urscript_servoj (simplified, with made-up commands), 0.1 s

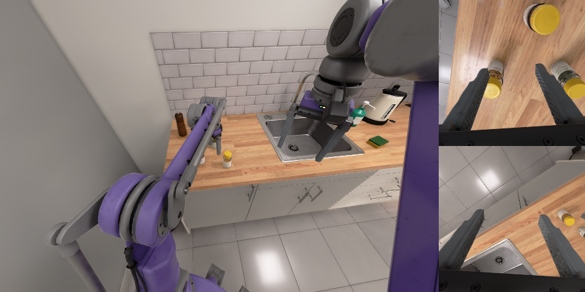R joints -29 14 36 -4 83 29, 350 0 1304, 0 0 -100, 0 100 0, 80. L joints 19 10 89 4 80 -46, 457 327 1045, 5 -2 -100, 44 90 1, 68. Torso joints 288. Camera 28 42 1569, 61 37 -71, 52 -86 0
right: servoj([-0.4994, 0.2455, 0.6268, -0.0656, 1.4529, 0.5039])
right: rq_move(0)
left: servoj([0.3294, 0.1801, 1.5471, 0.0772, 1.3978, -0.7963])
left: rq_move(39)
set_torso([0.288])

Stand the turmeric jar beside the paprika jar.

right: servoj([-0.4984, 0.2455, 0.6266, -0.0647, 1.4526, 0.5029])
left: servoj([0.2309, 0.2180, 1.5270, 0.0443, 1.4254, -0.7637])
